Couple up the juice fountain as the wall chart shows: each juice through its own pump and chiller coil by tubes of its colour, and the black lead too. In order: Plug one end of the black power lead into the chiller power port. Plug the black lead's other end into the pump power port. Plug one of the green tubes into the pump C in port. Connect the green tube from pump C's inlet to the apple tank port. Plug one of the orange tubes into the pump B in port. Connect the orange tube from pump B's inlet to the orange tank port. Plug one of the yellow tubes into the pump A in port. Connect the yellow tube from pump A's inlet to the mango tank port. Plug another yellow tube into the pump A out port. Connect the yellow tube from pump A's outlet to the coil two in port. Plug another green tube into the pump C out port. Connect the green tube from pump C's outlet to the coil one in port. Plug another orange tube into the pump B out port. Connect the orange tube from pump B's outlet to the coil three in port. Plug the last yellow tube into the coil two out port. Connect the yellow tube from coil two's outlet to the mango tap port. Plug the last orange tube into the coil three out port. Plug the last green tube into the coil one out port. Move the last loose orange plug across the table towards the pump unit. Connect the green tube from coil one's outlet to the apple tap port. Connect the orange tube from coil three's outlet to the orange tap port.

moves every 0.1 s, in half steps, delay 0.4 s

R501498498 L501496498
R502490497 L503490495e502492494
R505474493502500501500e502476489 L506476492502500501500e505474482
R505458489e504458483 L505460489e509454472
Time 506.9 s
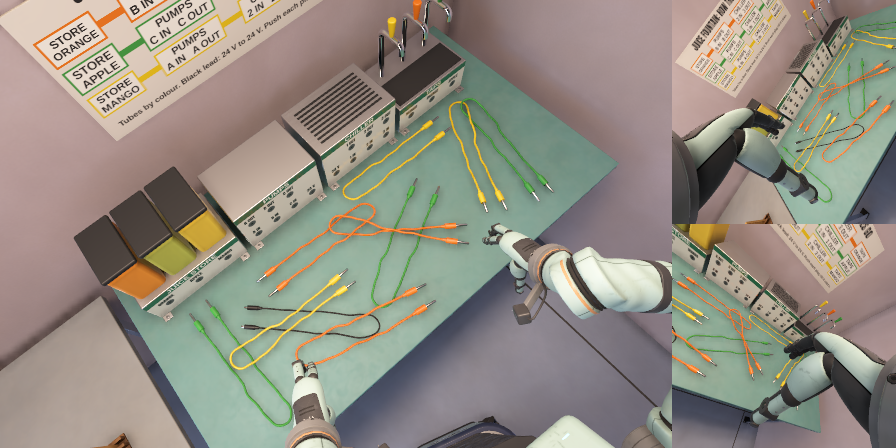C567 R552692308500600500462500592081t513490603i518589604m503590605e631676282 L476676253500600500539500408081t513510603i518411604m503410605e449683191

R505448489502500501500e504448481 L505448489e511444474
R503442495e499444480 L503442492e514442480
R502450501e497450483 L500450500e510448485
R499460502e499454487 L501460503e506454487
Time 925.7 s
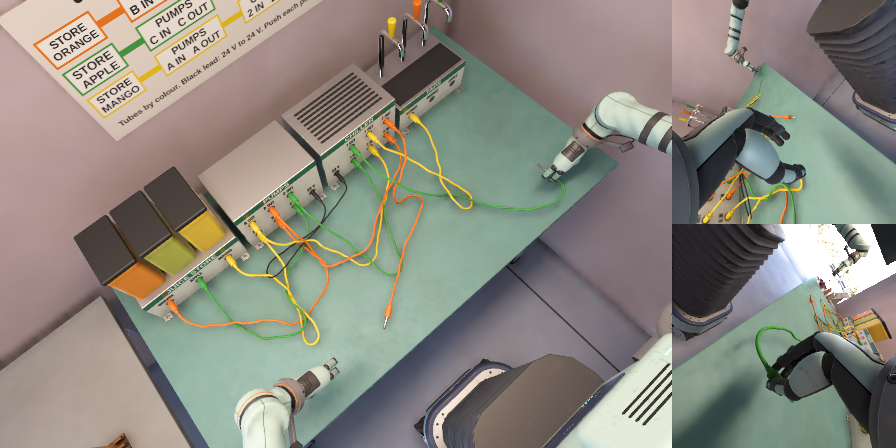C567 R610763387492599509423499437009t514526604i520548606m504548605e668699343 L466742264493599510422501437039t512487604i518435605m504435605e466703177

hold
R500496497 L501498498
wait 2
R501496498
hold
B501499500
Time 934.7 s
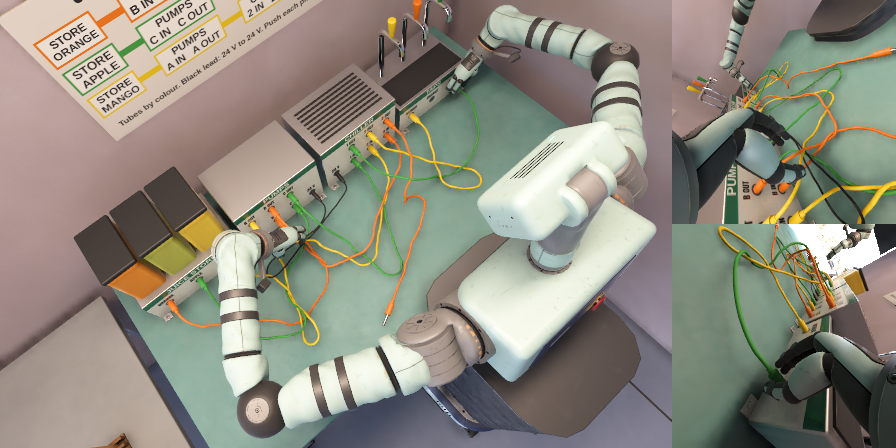C567 R560766463487598515422499437023t516520604i518557606m506556605e632708424 L448742337493599510422501437039t512487604i518435605m504435605e448703250

hold
R501496498
Rt500503500i500496500m500497500
R503496497498500499500t500505500i500494500m500495500
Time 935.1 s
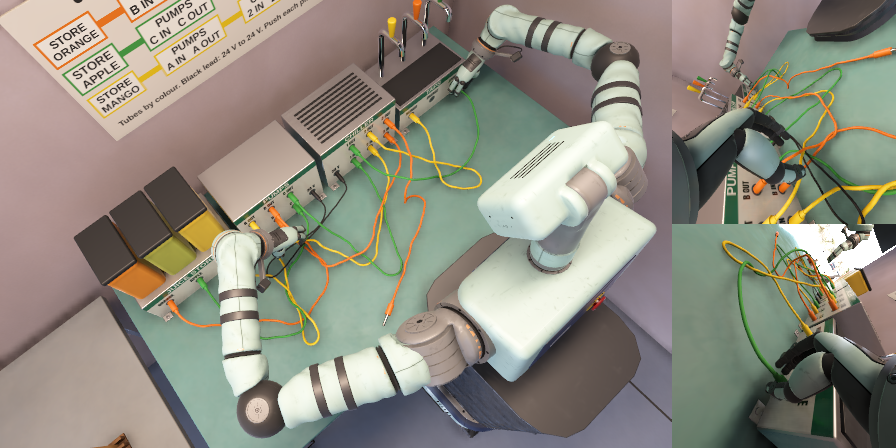C567 R562766461491599510423499437021t513522605i518556606m504556605e632708424 L448742337493599510422501437039t512487604i518435605m504435605e448703250

Ri500494500m500495500
Rt500505500i500493500m500494500
Rt500504500i500493500m500494500
Rt500504500i500493500m500500499
R501498498t500501500i500496499m500498499
Rt501518493i499487494m500492496
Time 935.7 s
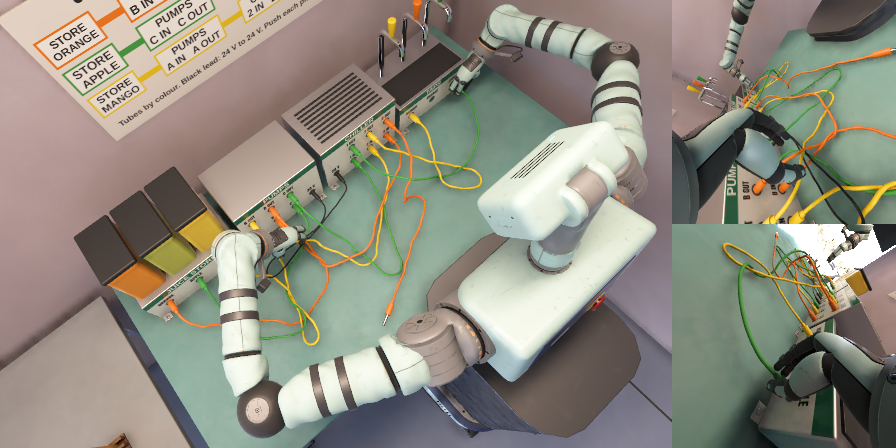C567 R562766461492599509423499437013t513526605i518551606m503552605e631707424 L448742337493599510422501437039t512487604i518435605m504435605e448703250

R500498500t503530485i498479489m501487495
R497498503t504531484i497479489m501487495
R495496509
R491496514t504534481i497476486m500486493
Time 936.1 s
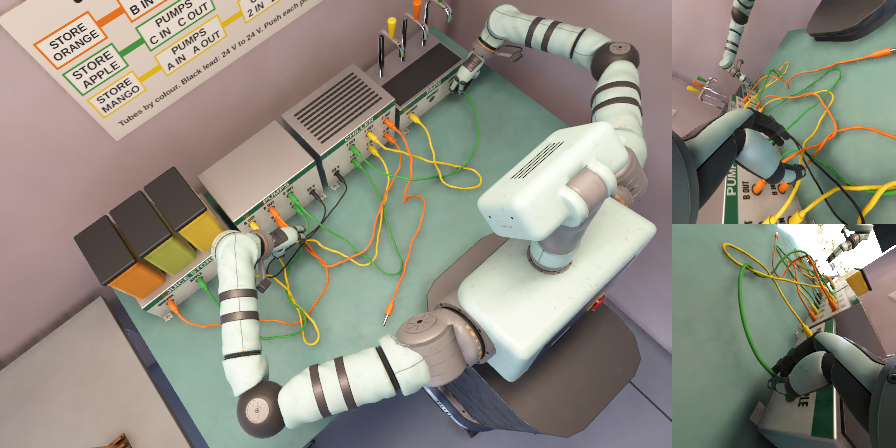C567 R562766461492599509423499437007t513528605i518546606m503550606e631707424 L448742337493599510422501437039t512487604i518435605m504435605e448703250

R488498514t505537477i496473484m500484491
R488498514t505540474i496471482m500482491
hold
Ri496470482
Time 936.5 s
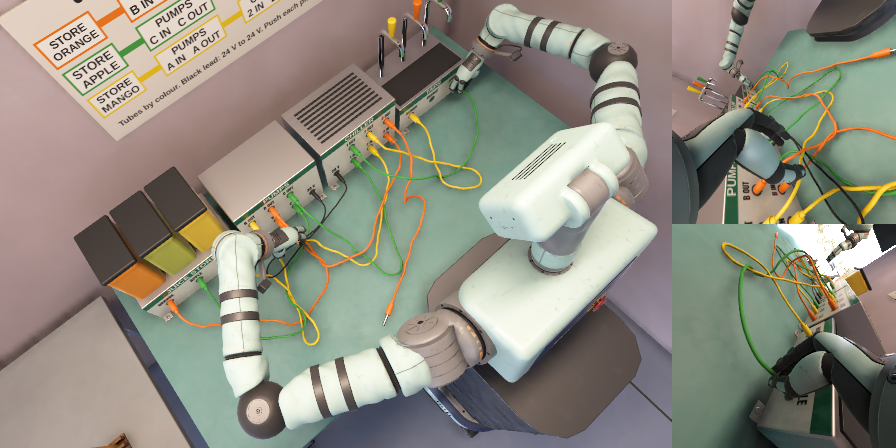C567 R561766461492599509423499437004t514531604i519545606m504549606e630708424 L448742337493599510422501437039t512487604i518435605m504435605e448703250

Rt505540473m500482490
R491498511t504539475
R494498508t502530483i497478488m500488493
R496498505t499510495i499497497m500498497
Rt498494500i500511500m500506499
R496498505t498492500i500511499m499506499
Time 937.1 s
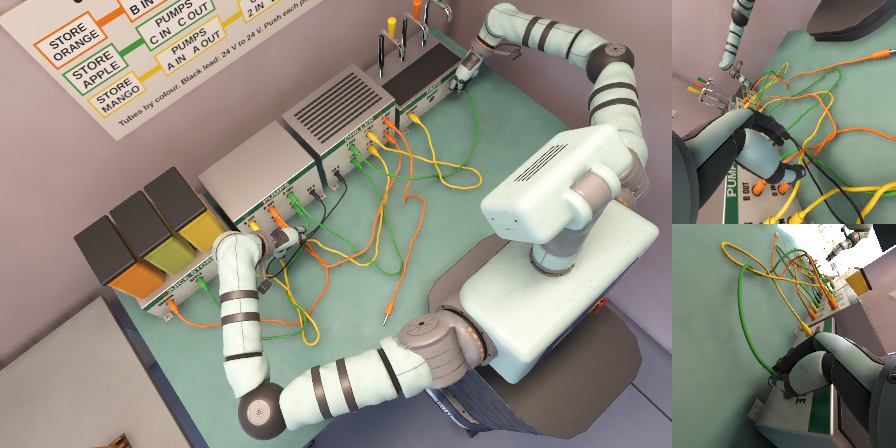C567 R561766462492599509423499436003t515531604i519545606m504549606e629709424 L449742336493599510422501437039t512487604i518435605m504435605e448703250

Rt496491501i499510499m499506500
R500494497t496493501i499504500m500503501
R504482495t498498500i499500500m500500501
R506472490t500501500m500499500
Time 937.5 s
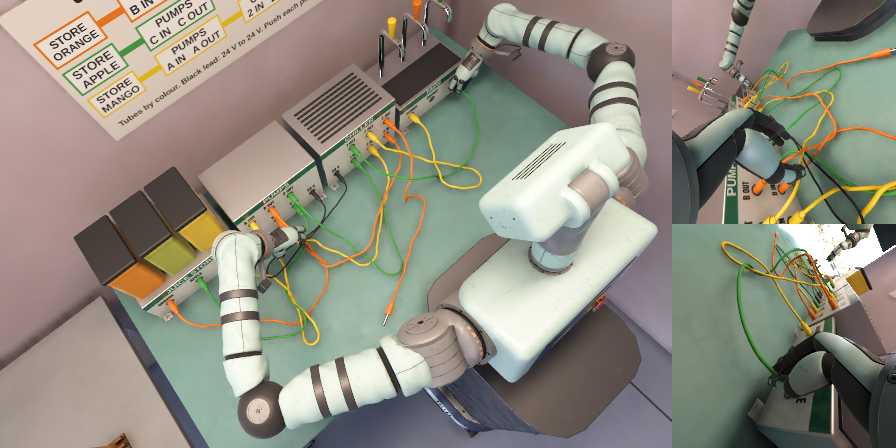C567 R561766462492599509423499437007t516530604i518548606m504551605e629708424 L448742337493599510423501437039t512487604i518435605m504435605e448703250

R502466470500492500500i500499500
R496466449500480500500
R487478432497472500500
R479492419497466500500
